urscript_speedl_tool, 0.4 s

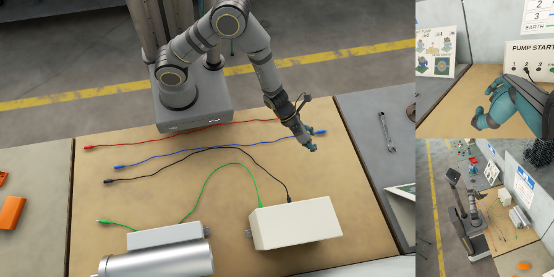R 348 827 356, 75 66 2, 1 2 -100, 18, tips 14 18 91, 14 61 92, 5 37 62. Base. Camera 918, -3 91 41, 100 3 0

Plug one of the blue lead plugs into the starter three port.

speedl(in_tool([-0.016, -0.084, 0.083, 0.35, 0.04, -0.34]), a=5)
rq_move(198)
set_thumb([0.000, 0.000, 0.000])
set_index([0.000, 0.000, 0.000])
set_middle([0.000, 0.000, 0.000])
set_base([0.000, 0.000, 0.000])
